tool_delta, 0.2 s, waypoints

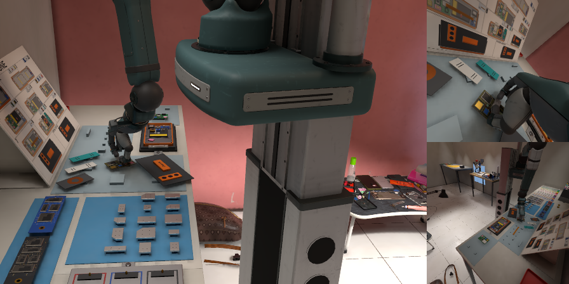R -236 515 1112, -3 100 -2, -61 0 79, 8, tips 18 31 106, 18 63 107, 7 45 63. Base. Camera 527, 1 38 93, 100 -3 0

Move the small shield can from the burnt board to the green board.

R495505490500500502492t501505498i501495498m500500501 B500500500
